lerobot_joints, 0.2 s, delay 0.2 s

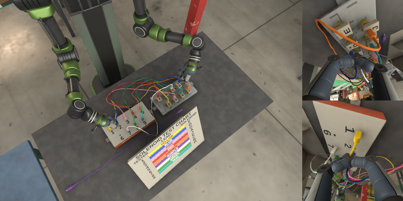R joints 10 -2 103 50 -64 146, 533 -151 918, 11 47 -88, -88 -37 -30, 0, tips 0 -13 146, 12 -21 98, -12 7 143. L joints 35 -1 104 56 -86 136, 468 313 925, 7 -46 -89, 92 -33 24, 0, tips 0 11 145, 12 22 98, -12 -9 143. Torso joints 698. Base. Camera 881 -116 1979, -33 18 -93, 46 89 1
{"right_j1.pos": 9.5, "right_j2.pos": -1.7, "right_j3.pos": 102.9, "right_j4.pos": 50.4, "right_j5.pos": -63.9, "right_j6.pos": 145.5, "right_grip.pos": 0, "right_thumb_x.pos": 0.0, "right_thumb_y.pos": -13.5, "right_thumb_z.pos": 145.5, "right_index_x.pos": 11.5, "right_index_y.pos": -21.4, "right_index_z.pos": 97.6, "right_middle_x.pos": -11.5, "right_middle_y.pos": 7.2, "right_middle_z.pos": 143.1, "left_j1.pos": 35.4, "left_j2.pos": -0.6, "left_j3.pos": 104.0, "left_j4.pos": 56.1, "left_j5.pos": -86.0, "left_j6.pos": 136.3, "left_grip.pos": 0, "left_thumb_x.pos": 0.0, "left_thumb_y.pos": 10.9, "left_thumb_z.pos": 145.0, "left_index_x.pos": 11.5, "left_index_y.pos": 21.7, "left_index_z.pos": 97.6, "left_middle_x.pos": -11.5, "left_middle_y.pos": -9.0, "left_middle_z.pos": 142.9, "t1.pos": 697.8, "forward.pos": 0.0, "left.pos": 0.0, "turn_left.pos": 0.0}

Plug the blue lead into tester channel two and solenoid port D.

{"right_j1.pos": 9.5, "right_j2.pos": -2.4, "right_j3.pos": 102.5, "right_j4.pos": 51.6, "right_j5.pos": -62.2, "right_j6.pos": 143.3, "right_grip.pos": 0, "right_thumb_x.pos": 0.0, "right_thumb_y.pos": -1.9, "right_thumb_z.pos": 141.2, "right_index_x.pos": 11.5, "right_index_y.pos": -21.3, "right_index_z.pos": 98.3, "right_middle_x.pos": -11.5, "right_middle_y.pos": -9.2, "right_middle_z.pos": 134.5, "left_j1.pos": 35.1, "left_j2.pos": -0.1, "left_j3.pos": 103.1, "left_j4.pos": 55.6, "left_j5.pos": -86.2, "left_j6.pos": 137.0, "left_grip.pos": 0, "left_thumb_x.pos": 0.0, "left_thumb_y.pos": -3.7, "left_thumb_z.pos": 137.9, "left_index_x.pos": 11.5, "left_index_y.pos": 21.3, "left_index_z.pos": 96.9, "left_middle_x.pos": -11.5, "left_middle_y.pos": 9.6, "left_middle_z.pos": 133.2, "t1.pos": 697.8, "forward.pos": 0.0, "left.pos": 0.0, "turn_left.pos": 0.0}
